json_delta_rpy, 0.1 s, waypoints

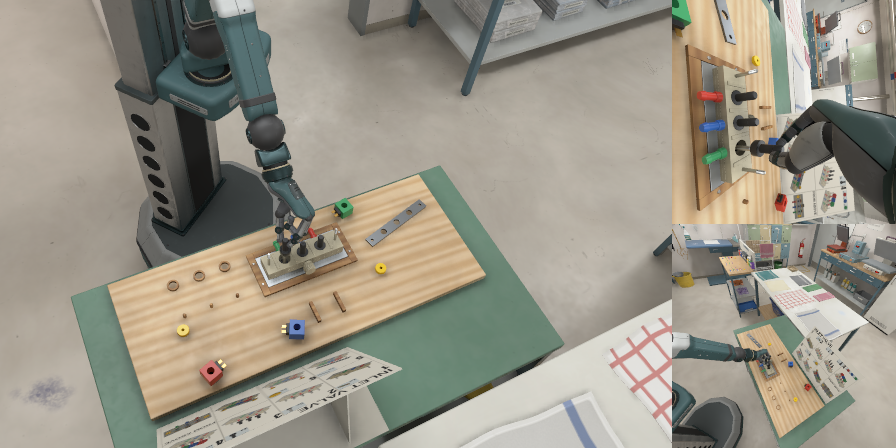R 486 -373 129, -1 -55 -84, 99 -9 5, 3, tips 15 33 124, 16 57 125, 6 45 63. Base. Camera 791 -979 1264, -17 51 -84, 90 44 8

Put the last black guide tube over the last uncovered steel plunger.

{"arm": {"position": {"x": -0.5, "y": 0.1, "z": -24.1}, "grip": 0.00, "thumb": {"thumb_x": 0.9, "thumb_y": 9.3, "thumb_z": -2.8}, "index": {"index_x": 1.3, "index_y": -9.2, "index_z": -3.1}, "middle": {"middle_x": 0.0, "middle_y": 0.0, "middle_z": -0.2}}, "base": {"forward": 1.0, "left": 0.0, "turn_left": 0.0}}
